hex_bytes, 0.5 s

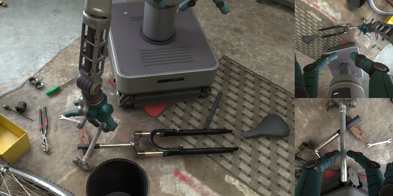R -135 1255 879, 7 99 13, -87 -1 49, 22, tips 0 -28 232, 37 163 207, 0 23 235, -37 164 207. L 123 589 909, 0 100 0, -100 0 6, 44, tips 0 38 232, 37 -164 207, 0 -34 234, -37 -164 206. Camera 1402, 5 76 65, 100 -7 0

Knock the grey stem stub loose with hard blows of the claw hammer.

800800800800800800FD78008C27B38007978578006EB787800785867800800800800800800C80800800800800800800800800800800800800
